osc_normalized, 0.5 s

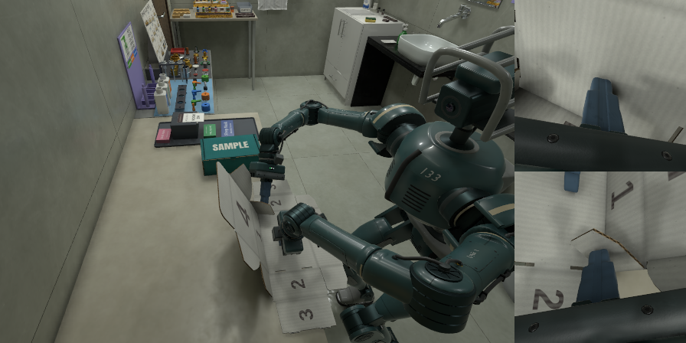R 504 -98 861, 18 66 -73, 89 21 41, 0. L 468 30 816, 4 -38 -93, 1 93 -38, 0. Base. Camera 637 527 1525, -13 -75 -65, -99 15 2

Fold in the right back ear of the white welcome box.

[0.074, 0.153, -0.066, -0.019, -0.089, -0.087, 1.00, 0.000, 0.000, 0.000, 0.000, 0.000, 0.000, 1.00, 0.000, 0.000, 0.000]
